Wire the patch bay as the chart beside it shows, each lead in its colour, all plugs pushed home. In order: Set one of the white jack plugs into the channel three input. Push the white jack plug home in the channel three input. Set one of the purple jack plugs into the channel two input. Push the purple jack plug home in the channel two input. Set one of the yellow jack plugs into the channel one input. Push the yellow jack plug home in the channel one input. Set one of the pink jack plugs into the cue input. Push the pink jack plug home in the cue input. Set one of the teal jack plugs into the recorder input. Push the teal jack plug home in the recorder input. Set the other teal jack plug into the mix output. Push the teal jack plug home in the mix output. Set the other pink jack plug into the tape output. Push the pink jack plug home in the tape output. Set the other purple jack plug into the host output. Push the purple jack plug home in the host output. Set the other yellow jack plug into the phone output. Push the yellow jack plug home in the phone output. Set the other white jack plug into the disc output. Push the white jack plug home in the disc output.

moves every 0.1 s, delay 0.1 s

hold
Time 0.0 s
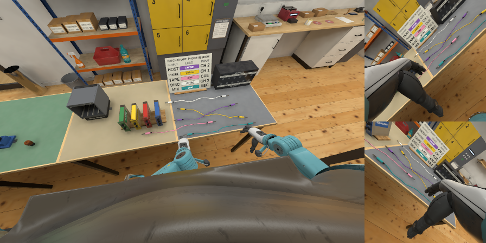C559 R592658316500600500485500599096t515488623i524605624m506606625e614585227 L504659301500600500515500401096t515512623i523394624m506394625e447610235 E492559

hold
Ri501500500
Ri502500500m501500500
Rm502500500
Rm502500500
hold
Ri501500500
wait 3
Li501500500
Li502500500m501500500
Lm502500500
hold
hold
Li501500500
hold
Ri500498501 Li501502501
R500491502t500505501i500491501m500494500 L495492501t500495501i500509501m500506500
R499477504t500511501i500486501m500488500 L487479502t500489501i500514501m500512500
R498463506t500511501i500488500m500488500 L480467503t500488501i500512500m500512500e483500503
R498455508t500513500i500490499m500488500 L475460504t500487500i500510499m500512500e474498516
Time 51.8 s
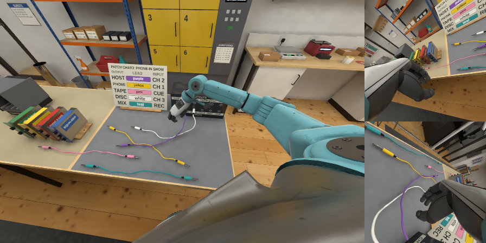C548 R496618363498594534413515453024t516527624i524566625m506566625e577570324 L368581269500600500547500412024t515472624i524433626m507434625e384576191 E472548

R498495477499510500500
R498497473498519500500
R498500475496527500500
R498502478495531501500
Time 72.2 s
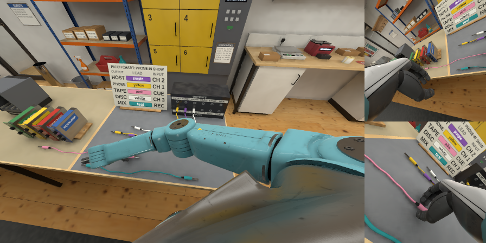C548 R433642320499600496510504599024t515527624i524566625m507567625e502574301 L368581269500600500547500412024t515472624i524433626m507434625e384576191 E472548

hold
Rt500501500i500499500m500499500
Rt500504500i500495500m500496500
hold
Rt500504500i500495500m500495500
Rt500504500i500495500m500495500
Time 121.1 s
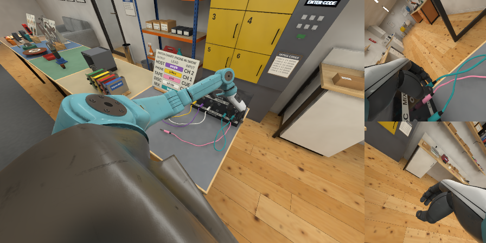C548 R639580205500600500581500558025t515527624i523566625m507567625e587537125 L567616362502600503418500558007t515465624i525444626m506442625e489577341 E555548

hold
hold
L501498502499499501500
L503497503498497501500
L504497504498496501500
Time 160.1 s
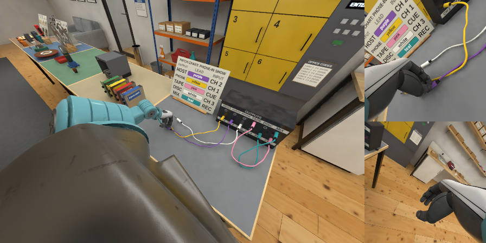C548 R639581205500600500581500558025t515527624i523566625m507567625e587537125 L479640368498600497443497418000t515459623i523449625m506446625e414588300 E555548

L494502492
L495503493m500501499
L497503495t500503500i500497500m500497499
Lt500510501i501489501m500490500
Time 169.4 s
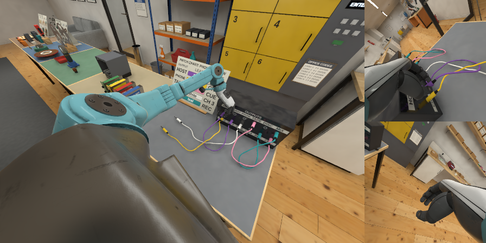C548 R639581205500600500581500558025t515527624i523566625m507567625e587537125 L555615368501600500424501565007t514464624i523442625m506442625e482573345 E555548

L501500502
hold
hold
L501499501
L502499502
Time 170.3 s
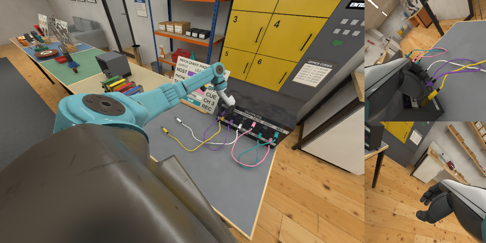C548 R639581205500600500581500558025t515527624i523566625m507567625e587537125 L557615370501600500425501566007t515464623i523442625m506442625e485571346 E555548

L504500505
L502499503
hold
hold
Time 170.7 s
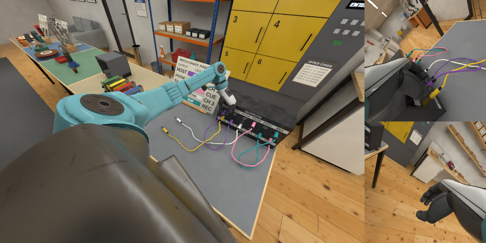C548 R639581205500600500581500558025t515527624i523566625m507567625e587537125 L558615371501600500425501566007t515464623i524441625m506442625e488570346 E555548

L501500501t500483494i498510497m500509496
L499500499t500494498i499503499m500503499
Lt500501500i500499500m500499500
Li500499500m500499500
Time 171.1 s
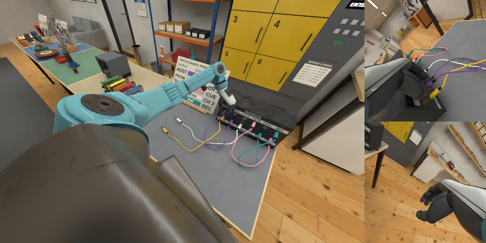C548 R639581205500600500581500558025t515527624i523566625m507567625e587537125 L558615370501600500425500566009t515465624i523441625m506442625e487570345 E555548

Lt501501500i500498500m500498500
Lt500502500i500498500m500498500
Lt500503500i500497500m499497500
hold
Lm500497500
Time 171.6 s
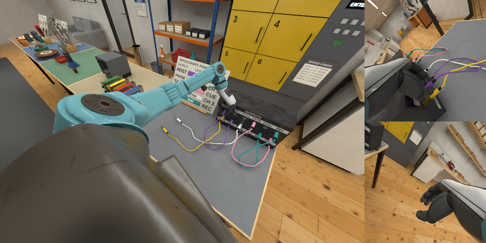C548 R639581205500600500581500558025t515527624i523566625m507567625e587537125 L558615370501600500425501566016t515468624i523437625m505438626e487571345 E555548

hold
Lt500501501
L500500500501501500500m501499500
L497501497505505498500
L494502494508510496500
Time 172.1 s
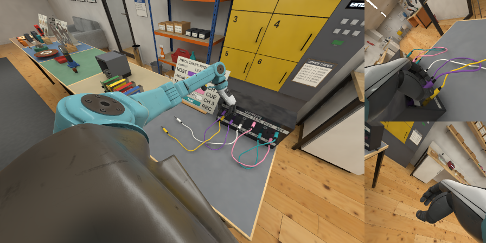C548 R639581205500600500581500558025t515527624i523566625m507567625e587537125 L558615370501600502426500567019t515470625i523436626m506436626e487571345 E555548

L491502492510513495500i500499500
L492502492510514495500
L492503492510513495500
L492503492510513495500t500497500i500503500m500503500
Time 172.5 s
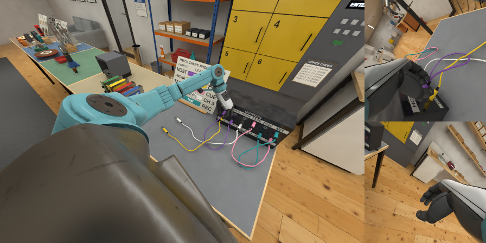C548 R639581205500600500581500558025t515527624i523566625m507567625e587537125 L555615368510598516440494579020t515470625i523436626m506435626e479574346 E555548

L491503493510513495500t501494498i500503499m500503499
L492503494509512496500t500498500i500502500m500503500
L495502495506508498500i500501500
hold
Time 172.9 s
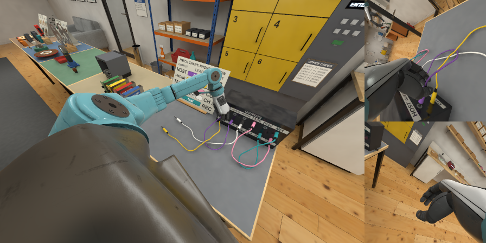C548 R639581205500600500581500558025t515527624i523566625m507567625e587537125 L552617365520594527454485587014t515467624i523438625m506438625e472576345 E555548

Li501501500
L500500500499500500500t500497500i501503500m500503500
Lt500494500i500505500m500506500
Lt500494500i500506500
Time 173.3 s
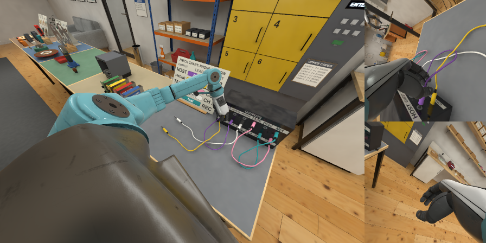C548 R639581205500600500581500558025t515527624i523566625m507567625e587537125 L551617365521594527455485588012t515467625i524439626m506440626e471576345 E555548

Lt500494500i500506500m500506500
Lt500494499i500507499m500502499
L500500501t500494500i499507499m500501499
L500500502t500494500i499507499
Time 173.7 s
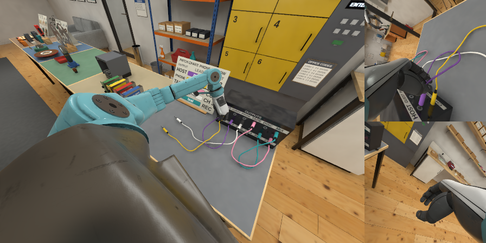C548 R639581205500600500581500558025t515527624i523566625m507567625e587537125 L551617365521594527455485588000t515459625i525445626m507444626e471576345 E555548

L502500504t500495500i499507499
L504500505i499503499m500502499
L505500507t501488495i497509497m499508497
L506500508t501476490i495516494m499515494
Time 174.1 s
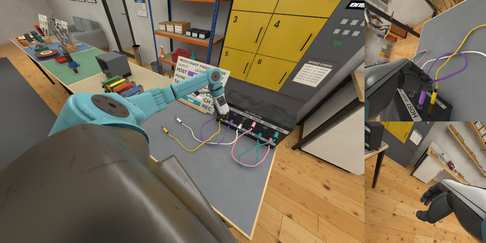C548 R639580205500600500581500558025t515527624i523566625m507567625e587537125 L552617366520594526455485588000t516457625i525447627m507443626e472576346 E555548

L506500509t502469485i494518492m498518491
L507499510m498517492
L507499511i493516493
L508499511t500473487i491515494
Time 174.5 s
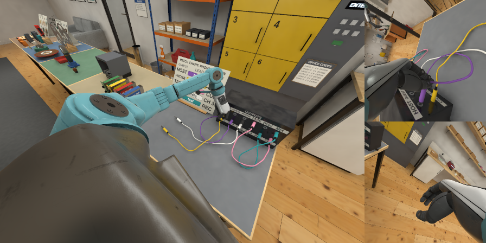C548 R639580205500600500581500558025t515527624i523566625m507567625e587537126 L553617367520595526456485588000t519451624i528449626m510446626e475575346 E555548

L508498511
L508498510
L508497509i494519492
L507497508t502475487i493520491m496516491
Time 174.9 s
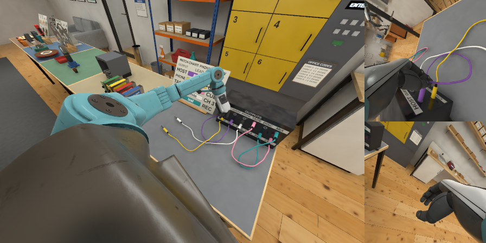C548 R639580205500600500581500558025t515527624i523566625m507567625e587537126 L555617370520595526456485588000t517450623i525446627m509446626e477575346 E555548

L507497507
L507497507
Li492518492
Li491516493m499517491
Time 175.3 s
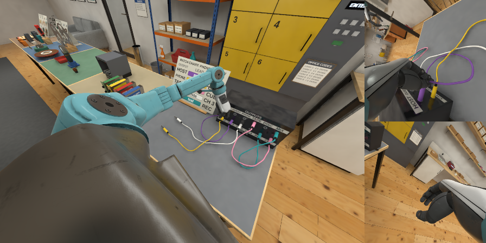C548 R639580205500600500581500558025t515527624i523566625m507567625e587537126 L555618370519595526456485589000t517449623i528449626m506445626e478574346 E555548

L506496506t501476488
L504496503t503478489
L502496499m500517491
L502496499t502489495i497511496m501510494
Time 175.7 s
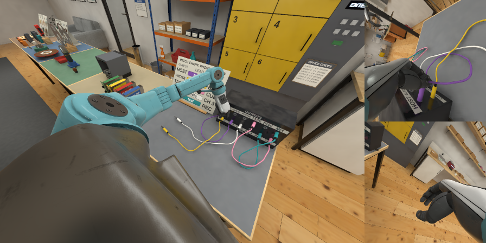C548 R639580205500600500581500558025t515527624i523566625m507567625e587537125 L554618369520595526456485588000t515448623i524447626m505446626e477574346 E555548

Lt501509500i500497498m501498497
Lt501522502i500489500m501488500
Lt501522501i500489499m501487499
Lt500522501i499486499m501488500
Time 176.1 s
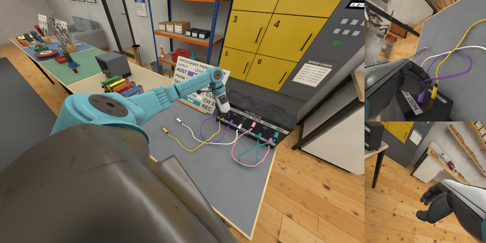C548 R639581205500600500581500558025t515527624i523566625m507567625e587537125 L554617369521594527455485588004t516460624i524441626m506439625e476575346 E555548

L500500500t500510500i499490498m500496499
Lt499503500i500495500
Li500501501m500502500
hold
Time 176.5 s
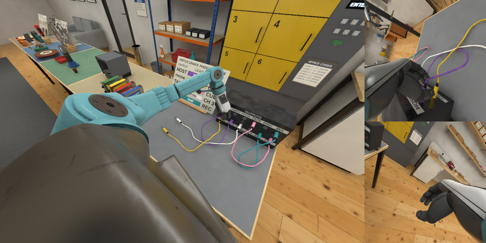C548 R639581205500600500581500558025t515527624i523566625m507567625e587537125 L555617369521594527455485588027t515473624i524431625m506432625e476575346 E555548

L500499500
L498496498
L496491496
L493485492
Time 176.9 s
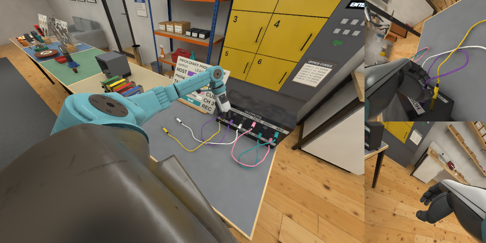C548 R639581205500600500581500558025t515527624i523566625m507567625e587537125 L554615368521594527455485588024t515473624i523433625m507434625e475575346 E555548

L490482487
L480482482500497500500
L470486480499492501500
L462495485497483502500
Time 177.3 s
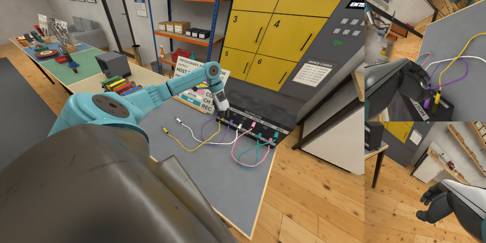C548 R639581205500600500581500558025t515527624i523566625m507567625e587537125 L547608362520594528452484586024t515473624i523433625m507434625e468574347 E555548

L458503491495474502500
L459509497494470502500
L462511501494470502500e450477494
L464512502494470502500
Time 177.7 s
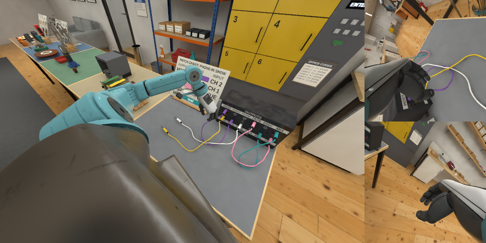C548 R639581205500600500581500558025t515527624i523566625m507567625e587537125 L530610359506596527423488563024t515473624i523433625m507434625e446570345 E555548

L466511502494471501500
L473509502495476501500e472451500
L480507501496482500500e488434508
L484506501497485500500e506419510
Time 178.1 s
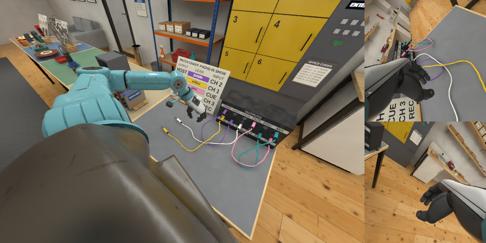C548 R639581205500600500581500558025t515527624i523566625m507567625e587537125 L516614360496598520405490530024t515473624i523433625m507434625e429554344 E555548

L484506500497484500500
L476507503496478499500
L468509504495473498500
L463511503495470498500
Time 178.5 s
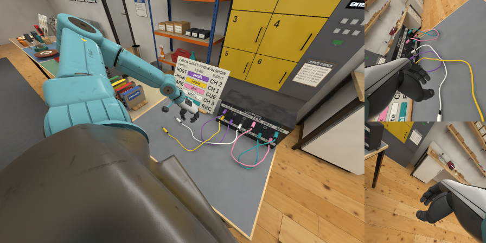C548 R639581205500600500581500558025t515527624i523566625m507567625e587537125 L507617360492599513400491502024t515473624i523433625m507434625e432525346 E555548

L463512503495469497500
L462514502495469496500
L460517502495470497500e478506485
L461520502496473497500
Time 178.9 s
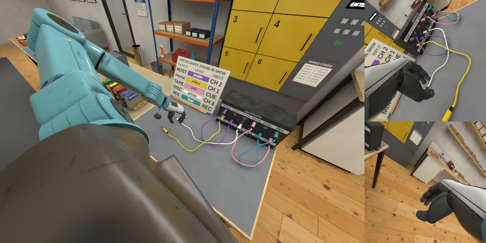C548 R639580205500600500581500558025t515527624i523566625m507567625e587537125 L491622361494600502409495459024t515473624i523433625m507434625e423522339 E555548

L465522502497477497500
L473522501499486498500
L481521500
L491513499500499501500
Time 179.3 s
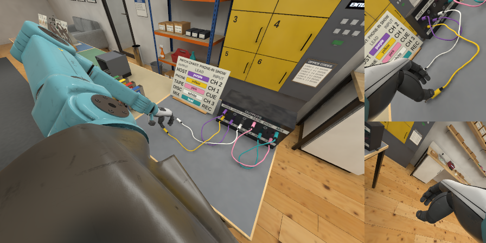C548 R639581205500600500581500558025t515527624i523566625m507567625e587537125 L478631361498600498423497436024t515473624i523433625m507434625e415527334 E555548

hold
hold
L499500500
L499502500
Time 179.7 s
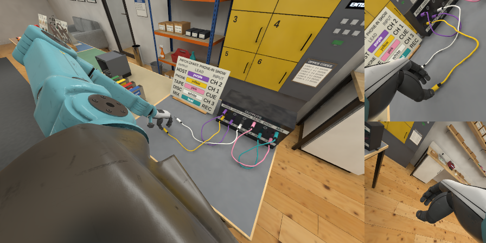C548 R639581205500600500581500558025t515527624i523566625m507567625e587537125 L476634361497600498423496436024t515473624i523433625m507434625e415529334 E555548

L500510501
L501517501500499500500
L500518500
L500515500
